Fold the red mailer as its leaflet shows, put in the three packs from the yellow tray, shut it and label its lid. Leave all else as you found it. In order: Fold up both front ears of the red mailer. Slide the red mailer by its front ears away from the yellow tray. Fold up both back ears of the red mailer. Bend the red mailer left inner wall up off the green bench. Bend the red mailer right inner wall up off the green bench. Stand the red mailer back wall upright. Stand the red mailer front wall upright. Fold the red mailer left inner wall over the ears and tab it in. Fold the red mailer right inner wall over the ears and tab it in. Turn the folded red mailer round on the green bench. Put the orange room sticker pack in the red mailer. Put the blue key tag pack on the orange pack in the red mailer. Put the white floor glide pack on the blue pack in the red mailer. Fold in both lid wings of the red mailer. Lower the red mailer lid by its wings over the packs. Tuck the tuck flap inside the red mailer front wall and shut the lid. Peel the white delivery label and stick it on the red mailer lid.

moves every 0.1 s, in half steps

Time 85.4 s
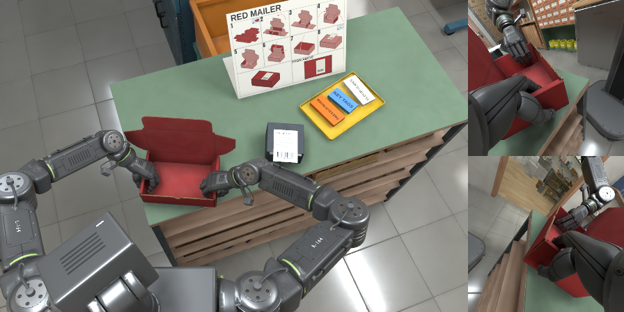C565 R488807363490599498401490510022t513529603i518563605m503564605r490564602l476566592e568739318 L434809369495594467400498510009t513471604i518450605m503449605r490449602l477448592e369740336

R506496498t501509497i500488497m500495499
R506494498499500502500t501510497i499487497m500495499r500495499
Rt502511496m500495499 Lr499500500
R505496496t502512496i499487497m500495499r500495499 Lt499500500
R505496496501500502500t502513496i500486497m500494499r500494499 Lt500501500
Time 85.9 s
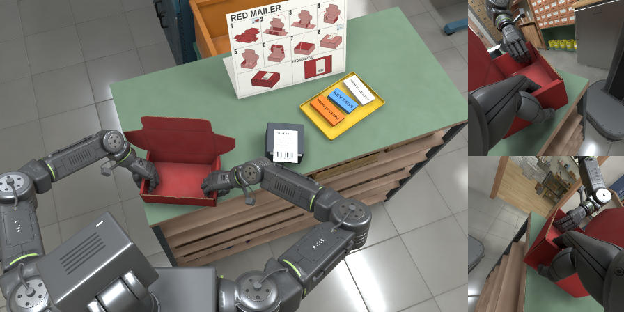C565 R489806363488599497401489510020t513530602i517562605m503563605r489563602l476566592e568739317 L434809369495594467401498510009t513470604i518449606m503449605r489449602l477448592e369740336

Rt502514495i500485497
Rt502515494i500484496m500493498 Lt500501500m501502500
Rt502516494i500483496m500492498r501493499 Li500502499
R502498499t502517493i500483495
Rt502517493i500483495m501493498r500493499 Lm500502499
